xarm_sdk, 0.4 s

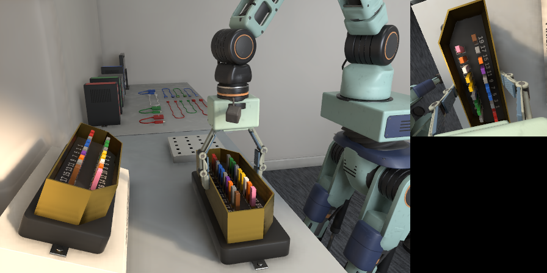R 484 192 84, -1 0 -100, 100 -1 -1, 104. Base. Camera 675 810 394, -20 -93 -31, -98 21 -1
arm.set_servo_cartesian([484.0, 191.8, 84.5, -179.5, -0.2, 89.3])
arm.set_gripper_position(640)
base.move(0.0, 0.0, 0.0)

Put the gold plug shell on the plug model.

arm.set_servo_cartesian([484.0, 191.8, 81.5, -179.6, -0.2, 89.3])
arm.set_gripper_position(599)
